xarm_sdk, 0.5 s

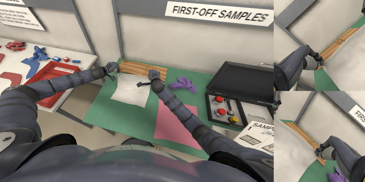R 597 -47 999, 42 4 -91, 90 9 42, 0, tips 16 45 125, 25 47 125, 6 50 127, -10 43 56, -22 42 51. L 641 208 1000, 39 -16 -91, -84 34 -42, 0, tips 16 -45 124, 24 -49 125, 7 -48 124, -10 -43 56, -22 -42 51. Base. Head 6 57. Camera 120 7 1546, 54 5 -84, 10 -100 0
right.set_servo_cartesian([596.7, -46.9, 999.1, 155.1, 0.2, 95.4])
right.set_gripper_position(0)
right.move_thumb(16.2, 44.6, 125.0)
right.move_index(24.6, 47.5, 124.8)
right.move_middle(6.1, 49.7, 126.7)
right.move_ring(-10.0, 43.0, 55.9)
right.move_little(-21.8, 41.8, 51.1)
left.set_servo_cartesian([641.0, 208.3, 1000.0, -155.0, 0.0, -112.0])
left.set_gripper_position(0)
left.move_thumb(15.8, -44.9, 123.8)
left.move_index(24.1, -49.1, 125.4)
left.move_middle(6.8, -47.9, 124.2)
left.move_ring(-9.7, -42.9, 55.9)
left.move_little(-22.0, -42.1, 51.0)
base.move(0.0, 0.0, 0.0)
head.move(5.7, 57.2)

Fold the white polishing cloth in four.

right.set_servo_cartesian([596.5, -46.9, 1000.2, 155.0, 0.2, 95.3])
right.move_thumb(18.9, 74.2, 110.8)
right.move_index(18.6, 33.4, 118.7)
right.move_middle(4.2, 33.1, 116.3)
right.move_ring(-10.1, 43.3, 55.8)
right.move_little(-21.4, 41.8, 51.1)
left.set_servo_cartesian([641.6, 208.3, 1001.4, -154.9, 0.0, -111.9])
left.move_thumb(18.4, -71.2, 110.0)
left.move_index(19.1, -33.7, 118.9)
left.move_middle(4.9, -36.3, 117.8)
left.move_ring(-9.8, -43.1, 55.8)
left.move_little(-21.7, -42.2, 51.0)
base.move(-0.1, 0.0, 0.0)
head.move(5.9, 57.2)
